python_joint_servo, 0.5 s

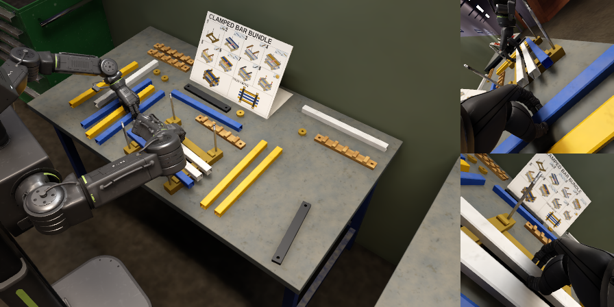R joints 88 8 -116 89 42 -64 98, 558 43 56, 8 -2 -100, 99 8 8, 20, tips 12 25 104, 20 58 105, 5 58 106, -8 36 47, -18 35 43. L joints 77 57 -103 72 132 -54 -85, 526 318 25, 0 0 -100, -20 98 0, 20, tips 13 -25 103, 20 -58 105, 6 -58 104, -8 -34 53, -18 -33 48. Torso joints 719. Base. Camera 54 -912 1190, 41 52 -75, 77 -64 -2
right.servo_j([1.540, 0.145, -2.023, 1.555, 0.727, -1.111, 1.716])
right.gripper.move(0.020)
right.move_thumb(0.012, 0.025, 0.104)
right.move_index(0.020, 0.058, 0.105)
right.move_middle(0.005, 0.058, 0.106)
right.move_ring(-0.008, 0.036, 0.047)
right.move_little(-0.018, 0.035, 0.043)
left.servo_j([1.336, 0.999, -1.795, 1.249, 2.298, -0.944, -1.482])
left.gripper.move(0.020)
left.move_thumb(0.013, -0.025, 0.103)
left.move_index(0.020, -0.058, 0.105)
left.move_middle(0.006, -0.058, 0.104)
left.move_ring(-0.008, -0.034, 0.053)
left.move_little(-0.018, -0.033, 0.048)
torso.move(0.719)
base.move(0.000, 0.000, 0.000)

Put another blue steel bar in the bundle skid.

right.servo_j([1.544, 0.153, -2.004, 1.515, 0.816, -1.080, 1.635])
right.gripper.move(0.026)
right.move_thumb(0.013, 0.022, 0.104)
right.move_index(0.020, 0.061, 0.105)
right.move_middle(0.005, 0.061, 0.106)
left.servo_j([1.582, 1.084, -1.852, 1.481, 2.192, -0.932, -1.126])
left.gripper.move(0.005)
left.move_thumb(0.014, -0.039, 0.099)
left.move_index(0.019, -0.049, 0.103)
left.move_middle(0.005, -0.047, 0.102)
left.move_ring(-0.008, -0.034, 0.050)
left.move_little(-0.017, -0.033, 0.045)
torso.move(0.721)
